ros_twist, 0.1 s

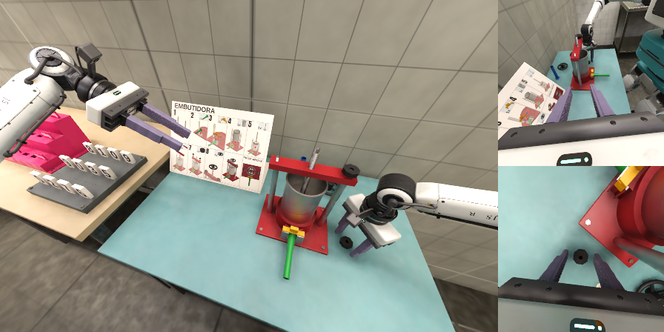R 385 -306 20, 0 0 -100, 96 27 0, 64. L 499 182 327, -7 -82 -57, -100 9 0, 45. Base. Camera 153 2 561, 73 2 -68, 3 -100 0

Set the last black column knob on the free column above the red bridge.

right_twist: {linear: {x: 0.005, y: 0.000, z: -0.008}, angular: {x: 0.00, y: 0.00, z: 0.00}}
right_gripper: {position: 0.064}
left_twist: {linear: {x: 0.000, y: 0.000, z: 0.000}, angular: {x: 0.00, y: 0.00, z: 0.00}}
left_gripper: {position: 0.045}
cmd_vel: {linear: {x: 0.000, y: 0.000}, angular: {z: 0.00}}
